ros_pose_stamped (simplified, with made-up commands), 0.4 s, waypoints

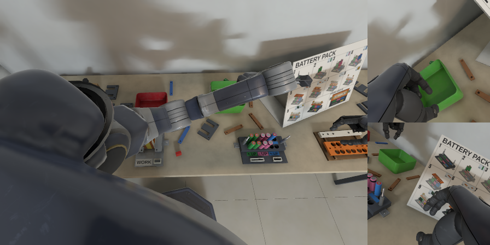R 614 -304 992, -8 33 -94, 55 80 23, 40, tips 15 19 125, 24 74 126, 6 74 125, -10 40 66, -21 39 60. L 564 50 1029, 2 0 -100, -83 -56 -1, 11, tips 15 -29 124, 16 -65 125, 6 -43 74, -10 -40 66, -22 -39 59. Base. Head 34 60. Camera 90 34 1526, 41 27 -87, 55 -83 0
right_pose: {position: {x: 0.6144, y: -0.3039, z: 0.9921}, orientation: {x: -0.278, y: -0.945, z: -0.148, w: 0.086}}
right_gripper: {position: 0.0397}
right_thumb: {thumb_x: 0.0152, thumb_y: 0.0195, thumb_z: 0.1246}
right_index: {index_x: 0.0237, index_y: 0.0744, index_z: 0.1257}
right_middle: {middle_x: 0.0059, middle_y: 0.0739, middle_z: 0.1253}
right_ring: {ring_x: -0.0096, ring_y: 0.0399, ring_z: 0.0664}
right_little: {little_x: -0.0214, little_y: 0.0391, little_z: 0.0601}
left_pose: {position: {x: 0.5642, y: 0.0495, z: 1.0287}, orientation: {x: -0.884, y: 0.468, z: -0.009, w: 0.003}}
left_gripper: {position: 0.0106}
left_thumb: {thumb_x: 0.0149, thumb_y: -0.0287, thumb_z: 0.1239}
left_index: {index_x: 0.0156, index_y: -0.0652, index_z: 0.1251}
left_middle: {middle_x: 0.0060, middle_y: -0.0434, middle_z: 0.0737}
left_ring: {ring_x: -0.0101, ring_y: -0.0401, ring_z: 0.0657}
left_little: {little_x: -0.0217, little_y: -0.0394, little_z: 0.0593}
base: {forward: 0.0000, left: 0.0000, turn_left: 0.000}
head: {pan: 0.586, tilt: 1.056}

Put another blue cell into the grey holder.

right_pose: {position: {x: 0.6145, y: -0.3036, z: 0.9922}, orientation: {x: -0.278, y: -0.945, z: -0.147, w: 0.086}}
right_gripper: {position: 0.0395}
right_thumb: {thumb_x: 0.0153, thumb_y: 0.0192, thumb_z: 0.1246}
right_index: {index_x: 0.0238, index_y: 0.0738, index_z: 0.1257}
right_middle: {middle_x: 0.0059, middle_y: 0.0741, middle_z: 0.1254}
right_ring: {ring_x: -0.0096, ring_y: 0.0399, ring_z: 0.0665}
right_little: {little_x: -0.0206, little_y: 0.0389, little_z: 0.0597}
left_pose: {position: {x: 0.5844, y: 0.1934, z: 1.0485}, orientation: {x: -0.906, y: 0.423, z: -0.008, w: 0.005}}
left_gripper: {position: 0.0098}
left_thumb: {thumb_x: 0.0150, thumb_y: -0.0293, thumb_z: 0.1239}
left_index: {index_x: 0.0154, index_y: -0.0649, index_z: 0.1251}
left_middle: {middle_x: 0.0059, middle_y: -0.0435, middle_z: 0.0740}
left_ring: {ring_x: -0.0101, ring_y: -0.0400, ring_z: 0.0651}
left_little: {little_x: -0.0214, little_y: -0.0394, little_z: 0.0590}
base: {forward: 0.0001, left: -0.0002, turn_left: 0.000}
head: {pan: 0.587, tilt: 1.055}
